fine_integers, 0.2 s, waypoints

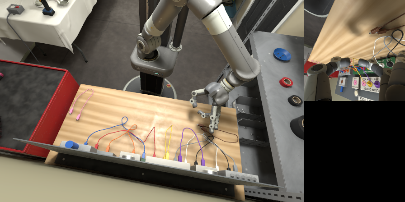R 388 363 973, 41 -41 -81, 65 76 -5, 20, tips 0 -23 158, 30 123 158, 0 21 160, -30 124 158. Base. Camera 759 216 1666, -45 -11 -89, -30 95 3
38812,36267,97267,8740,24041,-3450,1985,0,-2253,15815,3034,12319,15840,0,2061,16003,-3034,12402,15767,0,0,0

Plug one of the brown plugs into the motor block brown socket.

35028,35317,94719,11781,22749,-4922,1983,0,-2266,15824,3034,12516,15649,0,2086,16020,-3034,12474,15707,-5,0,2
